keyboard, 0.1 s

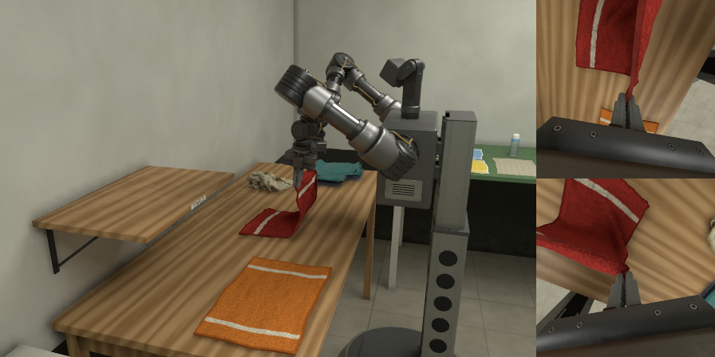R 171 542 1832, -13 99 5, -36 -9 93, 4. L 95 541 1605, -13 99 4, 94 14 -32, 3. Base. Camera 765, -1 31 95, 100 2 0

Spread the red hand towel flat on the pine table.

R> d5 f5 s2 k1 x1 L> d5 f5 s2 k1 l1 z2
